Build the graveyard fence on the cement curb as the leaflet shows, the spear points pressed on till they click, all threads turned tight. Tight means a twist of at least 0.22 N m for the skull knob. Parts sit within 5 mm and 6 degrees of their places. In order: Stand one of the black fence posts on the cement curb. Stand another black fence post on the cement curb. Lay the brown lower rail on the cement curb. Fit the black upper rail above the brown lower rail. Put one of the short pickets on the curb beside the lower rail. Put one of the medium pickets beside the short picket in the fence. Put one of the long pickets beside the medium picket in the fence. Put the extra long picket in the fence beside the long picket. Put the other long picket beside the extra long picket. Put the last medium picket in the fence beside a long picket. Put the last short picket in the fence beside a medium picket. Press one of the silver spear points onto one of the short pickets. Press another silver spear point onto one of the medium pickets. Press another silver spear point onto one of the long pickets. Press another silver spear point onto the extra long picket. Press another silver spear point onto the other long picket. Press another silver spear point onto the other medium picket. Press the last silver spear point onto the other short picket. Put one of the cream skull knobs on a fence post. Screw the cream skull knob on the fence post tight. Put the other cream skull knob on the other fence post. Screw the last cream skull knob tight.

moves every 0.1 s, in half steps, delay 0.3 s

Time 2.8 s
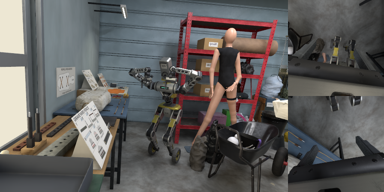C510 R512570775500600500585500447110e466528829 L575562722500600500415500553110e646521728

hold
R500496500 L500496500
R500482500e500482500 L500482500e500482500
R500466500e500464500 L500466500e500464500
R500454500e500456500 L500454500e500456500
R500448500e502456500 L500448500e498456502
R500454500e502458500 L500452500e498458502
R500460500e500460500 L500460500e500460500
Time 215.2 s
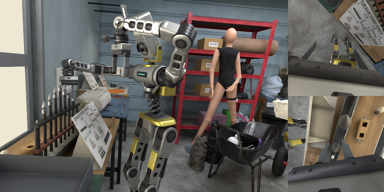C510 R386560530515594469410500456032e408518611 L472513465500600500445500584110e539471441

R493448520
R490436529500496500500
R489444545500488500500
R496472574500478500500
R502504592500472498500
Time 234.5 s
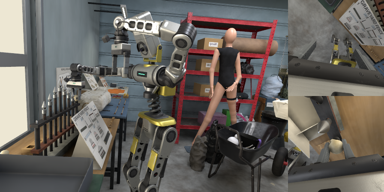C510 R386570559501600500404501529035e413522625 L472513465500600500445500584110e539470441

R500500500502606500500
R500500500502606500500e500496502
R500500500502606500500
R500500502502606500500
R500500502502606500500
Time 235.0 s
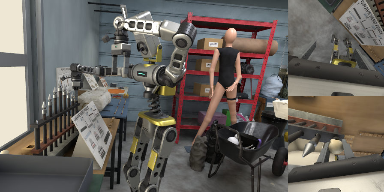C510 R386570558500600500463500593035e413522625 L472513465500600500445500584110e539470441

R500500502502606500500
R502500500502604500500
R502500500502598500500
R500500500502566500500
R500500500502532500500
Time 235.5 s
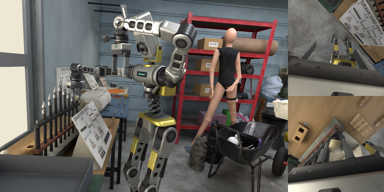C510 R386570558500600500566500575035e413522625 L472513465500600500445500584110e539470441

R500500502502512498500
hold
hold
hold
hold
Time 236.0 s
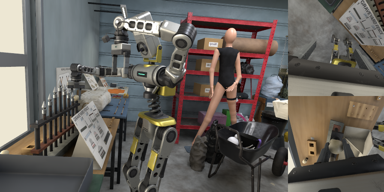C510 R386570558500600501591500541035e413523625 L472513465500600500445500584110e539470441

hold
hold
R502500502
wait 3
R502500500500454500510e500492502
R502500500500408500500
R500500500500394498500
R500500500500392498500
R500500500500390500500
R500500500500390500500
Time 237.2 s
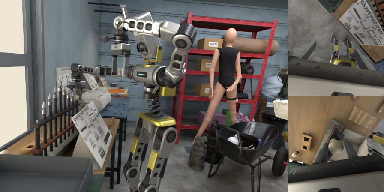C510 R386570559499600500572500569045e413522625 L472513465500600500445500584110e539471441

R500500500500392500500
R500500500500392500500
R500500500500392500500e500494500
R500500500500392500500
R500500500500390500500
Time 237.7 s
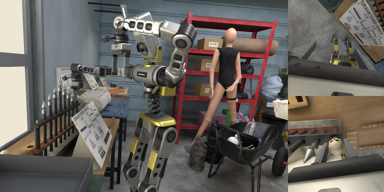C510 R386570559500600500478500598045e413522625 L472513465500600500445500584110e539471442

R500500500500390500500
R500500500500392498500
R500500500500392498500
R500500500500390500500
R500500500500390500500e500490502
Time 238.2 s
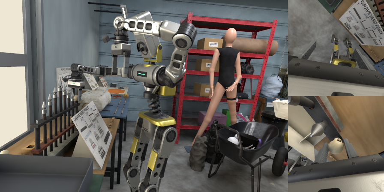C510 R386570559500600500405500530045e413522625 L472513465500600500445500584110e539470441

R500500500500392500500
R500500500500392500500
R500500502500392500500
R500500502500392498500
R500500500500390498500
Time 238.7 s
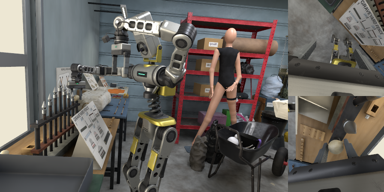C510 R386570559500600500425500434045e413521625 L472513465500600500445500584110e539470441

R500500498500390500500
R500500500500392500500
R500500500500400500484
R500500500500444500500
R500500500500496500500
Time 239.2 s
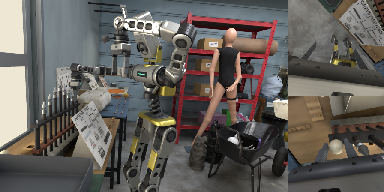C510 R386570559500600500519500402045e413521625 L472513465500600500445500584110e539470441

R500500500502550500500
R500500500500588500500e500496500
R500500502500604500500
R500500502500608500490
R500500500502608500500
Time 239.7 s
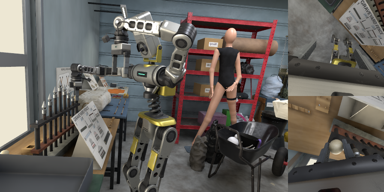C510 R386570559500600501546500411036e413521625 L472513465500600500445500584110e539470441

R500500500502608500500
R500500502502608502500
R500500502502608502500e500494502
R500500502502608500500
R500500502502608500500
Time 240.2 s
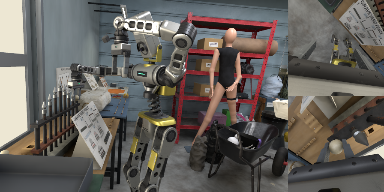C510 R386570559500600500450500414036e413522625 L472513465500600500445500584110e539470441

R500502502502608500500
R500502502502608500500
R500502500502608500500
R500502500502608500500
R500502502502608500500
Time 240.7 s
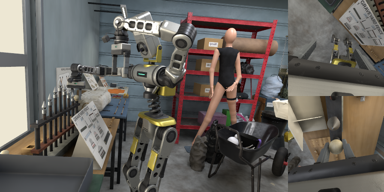C510 R386570559500600500400500498036e413521626 L472513465500600500445500584110e539470441

R500502502500608502500e500496500
R502502502502608502500
R500502500502608500500
R500502500502608500500
R500502502502608500500
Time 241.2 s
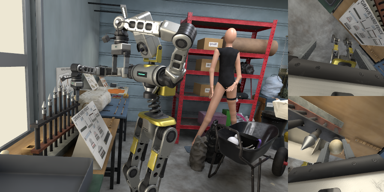C510 R386570559500600500447500585036e413522626 L472513465500600500445500584110e539470441

R500502502502608500500
R500502502502608500500
R500502502502608500500e498498496
R500502500502600500500
R500502500502568500500
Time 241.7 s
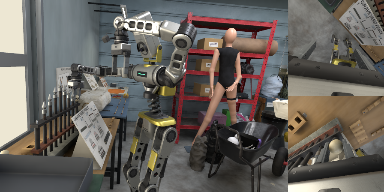C510 R386570559500600500545500589036e413523626 L472513465500600500445500584110e539470441

R500502500502532500500
hold
R500500502502502500500
hold
hold
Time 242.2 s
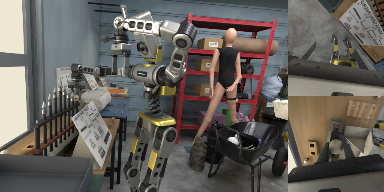C510 R386570559500600500593500537036e413523626 L472513465500600500445500584110e539470441

R500502500502454500510
R500502500502406500500
R500500500502390500500
R500498500502390500500e498494498
R500500498502390500500
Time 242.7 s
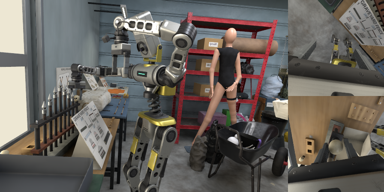C510 R386571559500600500582500557046e413523626 L472513465500600500445500584110e539470441

R500500500500390500500
R500500500500390500500
R500500500500390500500
R500500498500390500500
R500500500500390500500e502494504
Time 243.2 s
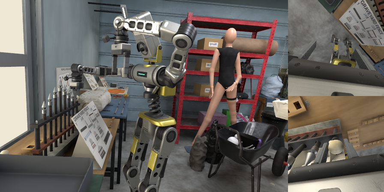C510 R386571559499600501492499600046e413522625 L472513465500600500445500584110e539470441

R500500500500390500500
R500500500500390500500
R500500500500390500500
R500500500500390500500
R500500500500390500500
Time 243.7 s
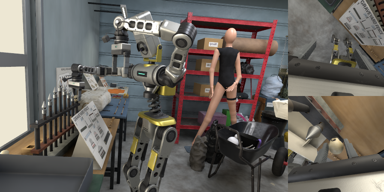C510 R386571559499600500409499543046e413521626 L472513465500600500445500584110e539470441

R500500500500390500500
R500500500500392500500e500490502
R500500500500392500500
R500498500500390500500
R500500500502390500500
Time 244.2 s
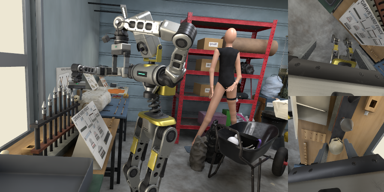C510 R386571559500600499418499443046e413522626 L472513465500600500445500584110e539470441

R500500500500390502500
R500500500500390500500
R500500500502390500500
R500500500500398500483
R500500500500442500500
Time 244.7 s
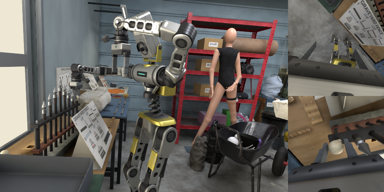C510 R386570559500600499508499400046e413521626 L472513465500600500445500584110e539470441

R500500500500496500500
R500500500500550500500
R500500500500590500500
R500500500500606500492e500492502
R500500500500608500500
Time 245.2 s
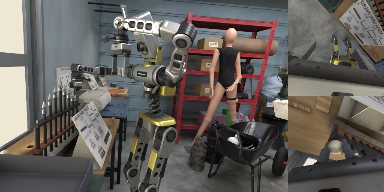C510 R387570559501600499554499416036e413521626 L472513465500600500445500584110e539470441

R500500500500610500500
R500502500500610500500
R500502500500608500500
R500502502500608500500
R500502502500610500500
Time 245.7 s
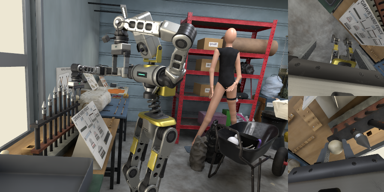C510 R386570559500600499457499410036e413521626 L472513465500600500445500584110e539471442

R500502502500610500500
R500502500500608500500
R500502500500608500500
R500502500500610500500e500496500
R500502500500610500500
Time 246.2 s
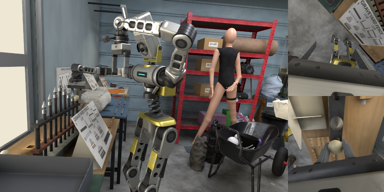C510 R386571559499600499400499490036e413522626 L472513465500600500445500584110e539471442

R500502500500608500500
R500502500500608500500
R500502502500610500500
R500502502500610500500
R500502500500608500500
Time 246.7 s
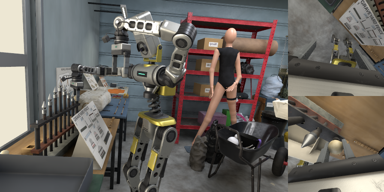C510 R386571559499600500441499581036e413522626 L472513465500600500445500584110e539470441

R500502500500608500500e498494498
R500502500500610500500
R500502500500610500500
R500502500500608500500
R500502500500602500500
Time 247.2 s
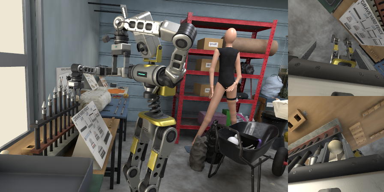C510 R386571559499600500539500592036e413522626 L472513465500600500445500584110e539470441

R500502500500570500500
R500502500500532500500
R500502500500510500500
hold
hold
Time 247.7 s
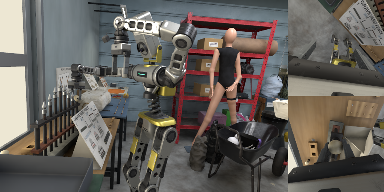C510 R387571559500600500594500533036e413522625 L472513465500600500445500584110e539470441

R500502500500456500510
R500502500500414500500
R498500500500398500500
R498498500500398500500
R500498500500398500500
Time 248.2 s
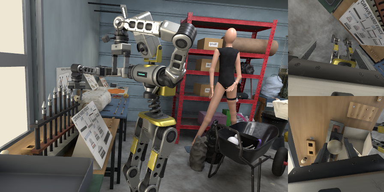C510 R387571559500600500586500551046e413523625 L472513465500600500445500584110e539470441

R500500500500398500500e500494500
R500500500500398500500
R500500500500398500500
R500500500502396500500
R500500500500396500500
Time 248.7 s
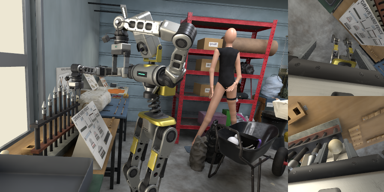C510 R386571559500600500506500600046e413522625 L472513465500600500445500584110e539470441

R500500500500398500500
R500500502500398500500
R500500500500398500500e500490502
R500500500500398498500
R500498500500398498500
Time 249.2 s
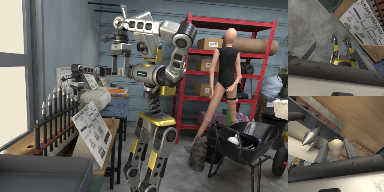C510 R386571559499600500427499568046e413522625 L472513465500600500445500584110e539470441

R500500498500398500500
R500500500500398500500
R500500500500396500500
R500500500500398500500
R500500500500398500500
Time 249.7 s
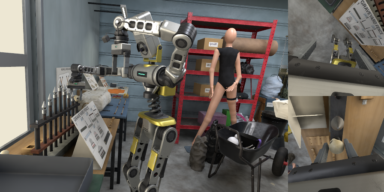C510 R386571559500600500405500468046e413521626 L472513465500600500445500584110e539470441

R500500500500398500500
R500502500502398500500
R500500500502398500500
R500500500500396498500e500490502
R500500500500396498500
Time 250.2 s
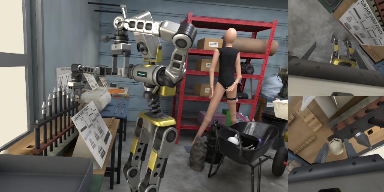C510 R386571559500600500473500404046e413522626 L472513465500600500445500584110e539470441

R500500500500406500484
R500500500500448500500
R500500500500498500500
R500500500500550500500
R500500500500590500491
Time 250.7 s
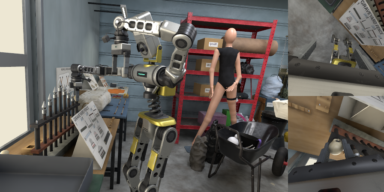C510 R387571559500600500555500417036e413520626 L472513465500600500445500584110e539470441

R500500500500608500500
R500500500500610500500
R500500500500610500500
R500500500500610500500
R500500502500610502500
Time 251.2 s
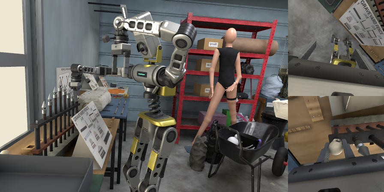C510 R387571559500600500497500400036e413521626 L472513465500600500445500584110e539470441

R500500502502610502500e500496500
R500500502500610500500
R500500500500610500500
R500500500500610500500
R500500500502610500500
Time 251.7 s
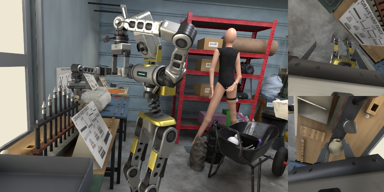C510 R387571559500600500412500452036e413521626 L472513465500600500445500584110e539470441

R500500500502612500500
R500500500500612502500e500494502
R500500502500610502500
R500500502500610502500
R498500502502610500500
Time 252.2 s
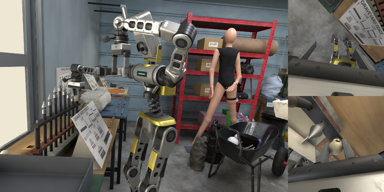C510 R387571559500600500415500553036e413522625 L472513465500600500445500584110e539470441

R498500500502610500500
R500500500502610502500
R500500502502610502500
R500500502502610500500
R500500502502610500500e498498496
